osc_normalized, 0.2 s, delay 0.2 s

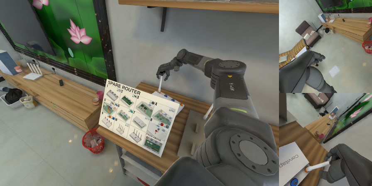R 501 -633 170, 8 -8 -99, 90 44 4, 18, tips 15 24 124, 15 70 125, 6 44 74, -10 41 66, -21 39 60. L 297 417 425, 0 0 -100, -98 -17 0, 96, tips 15 12 123, 21 -106 124, 4 -106 125, -13 -107 122, -28 -104 102. Base. Head -39 40. Camera 68 -55 639, 58 -48 -66, -63 -77 1

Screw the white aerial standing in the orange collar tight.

[0.002, 0.013, -0.018, -0.236, -0.106, -0.002, 0.60, 0.000, 0.000, 0.000, 0.000, 0.000, 0.000, 0.000, 0.000, 0.000, 0.000, 0.000, 0.000, 0.000, 0.000, 0.000, -0.005, 0.003, 0.000, 0.000, 0.000, 0.000, -1.00, 0.000, 0.000, 0.000, 0.000, 0.000, 0.000, 0.000, 0.000, 0.000, 0.000, 0.000, 0.000, 0.000, 0.000, 0.000, 0.000, 0.000, 0.000, 0.000, 0.000]
